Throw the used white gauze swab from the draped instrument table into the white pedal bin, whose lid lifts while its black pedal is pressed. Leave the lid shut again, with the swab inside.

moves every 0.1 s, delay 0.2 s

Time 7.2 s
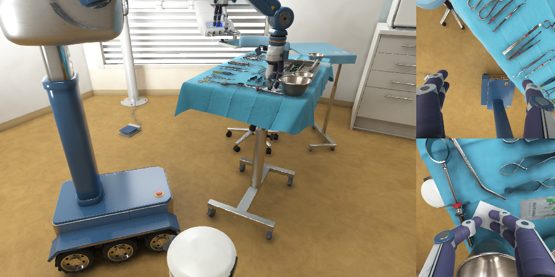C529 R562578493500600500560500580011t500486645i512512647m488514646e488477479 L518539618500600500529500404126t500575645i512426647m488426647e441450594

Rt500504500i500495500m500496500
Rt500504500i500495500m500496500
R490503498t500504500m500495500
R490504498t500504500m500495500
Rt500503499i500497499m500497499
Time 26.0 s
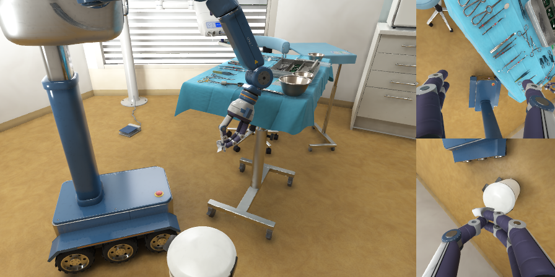C529 R514612439457585471582551526000t500494646i512504647m488504647e491494457 L514522616513598486534482408126t500575645i512426647m488426647e429438598

R465536486492498503500
R464536486491497503500
R464534487491496502500
R463533488491495502500
R460534489490494502500
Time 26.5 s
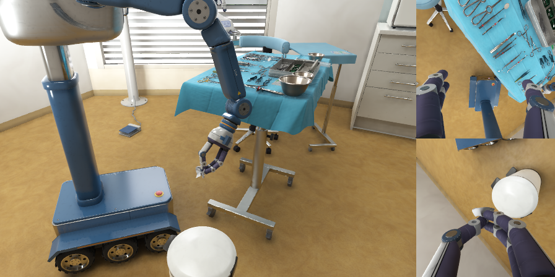C529 R497634432452577458578560521000t500494646i512504647m488504647e490513461 L514522616513598486534482408126t500575645i512426647m488426647e429438598

R461533492490492501500
R461533496490491500500
R458534499490490499500
R458533504491488498500
R461531510492487496500
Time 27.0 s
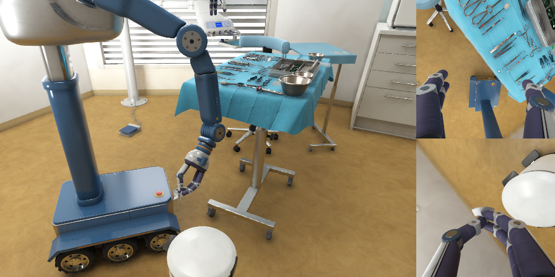C529 R477653427456566439573566519000t500494646i512504647m488504647e482535468 L514522616512598486534482408126t500575645i512426647m488426647e429438598

R461531517493486494500
R464528523495487493500
R471522524497489492500
R478515521499491493500
R487507513500495496500
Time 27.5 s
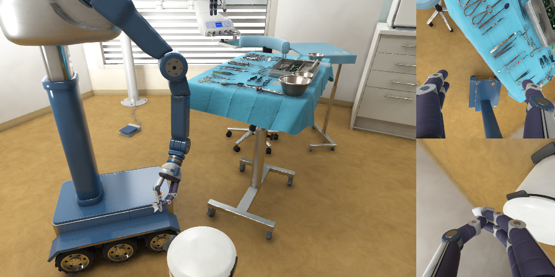C529 R456671434477558422572564526000t500494646i512504647m488504647e463556480 L514522616512598486534482408126t500575645i512426647m488426647e429438598

R496501504
hold
hold
hold
hold
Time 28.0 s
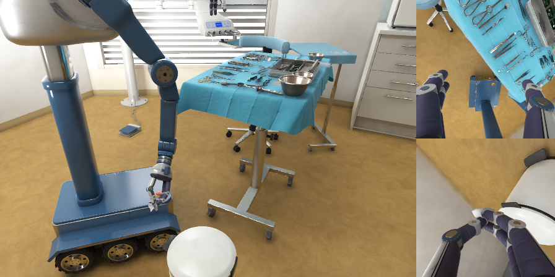C529 R451677440487558420574559531000t500494646i512504647m488504647e456561484 L515522616512598486534482408126t500575645i512426647m488426647e429438598

R499497499
R500497499
hold
hold
hold
R499499499 L497501500
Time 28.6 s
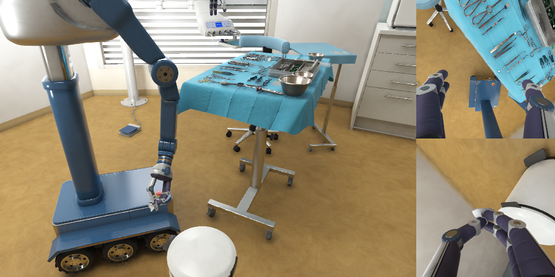C529 R451676440487559420574559531000t500494646i512504647m488504647e456561484 L514522616512598486534482408126t500575645i512426647m488426647e429438598

R499504499e496510499 L498506500e520527504
R498510499e497516499 L498512499e519535504
R499517499e495523499 L498519499e519540504
R499522500e489528497 L498523499e520542504
R498523499e487530496 L497525499e520542504
R499519499500499499500e492526497 L497521500e519541504
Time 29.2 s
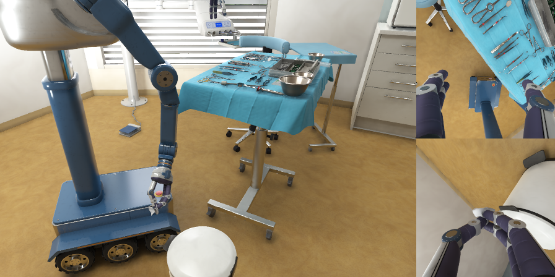C529 R451682440487559420574559532000t500494646i512504647m488504647e455567484 L515527616513598486534482408126t500575645i512426647m488426647e429443598

R499515499e498521499 L497517500e518539504
R499515500e498521500 L498517499e518539504
R499517500e496523499 L498518499e518540504
R499518499e495524498 L498519499e518540504
R499518499e495524498 L498520500e518540504
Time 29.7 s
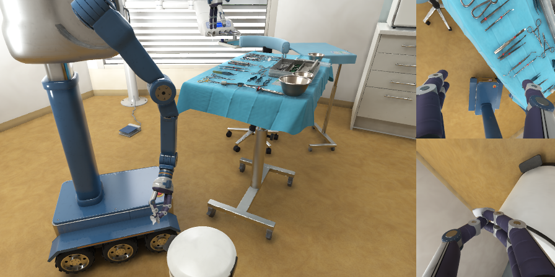C529 R451694440488559420574559532000t500494646i512504647m488504647e454579483 L514540616513598486534482408126t500575645i512426647m488426647e430455598

R499517499500500500500e496523498 L497519500e518540504
R499516500e496523499 L497518500e517539504
R499516500e497522499 L498518499e518539503
R498512499e503517501 L498513499e517538503
R499506499e505511502 L498507499e516532503
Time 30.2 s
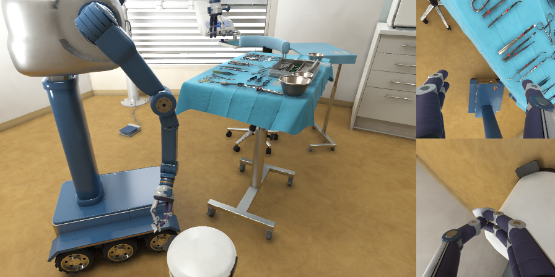C529 R451706440488558420574559532000t500494646i512504647m488504647e453591483 L514551616512598486534482408126t500575645i512426647m488426647e430466598

hold
hold
hold
hold
hold
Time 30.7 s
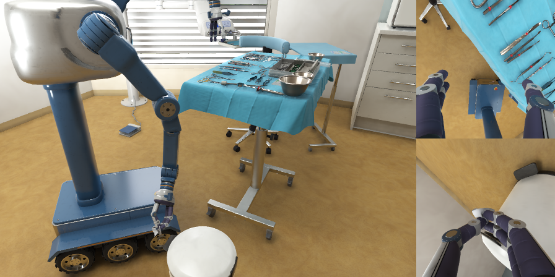C529 R451710440488559420574559532000t500494646i512504647m488504647e456594484 L515555616513598486534482408126t500575645i512426647m488426647e429472598

R504502494499499498500
R509506488499497495500
R512508484499496494500
R514508482499497494500
R512503479499498496500
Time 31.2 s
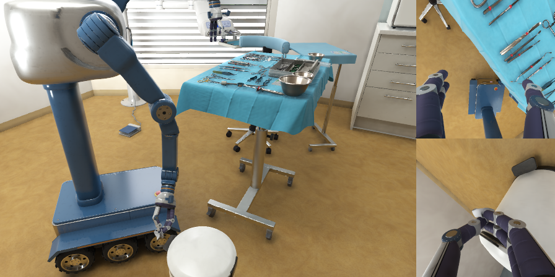C529 R454712437492558419576556533000t500494646i512504647m488504647e453597482 L515555616512598486534482408126t500575645i512426647m488426647e430472598

R509497479
R507495481
R506493484
R503488489500499499500
R501484495
